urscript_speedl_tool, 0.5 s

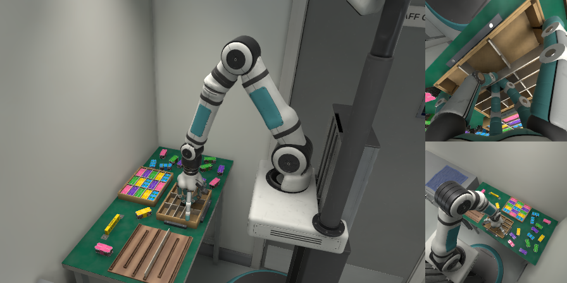R -58 886 1014, -4 100 0, -95 -4 30, 3, tips 0 -8 146, 105 -34 135, 6 7 148, -7 8 147, -106 -34 134. Base. Camera 917, 2 51 86, 100 -4 0

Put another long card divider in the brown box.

speedl(in_tool([0.000, 0.000, 0.000, 0.00, 0.00, 0.00]), a=5)
rq_move(248)
set_thumb([0.000, -0.006, 0.002])
set_index([0.000, 0.000, 0.000])
set_middle([0.008, 0.009, 0.003])
set_ring([-0.007, 0.007, 0.004])
set_little([-0.002, -0.001, -0.001])
set_base([0.000, 0.000, 0.000])
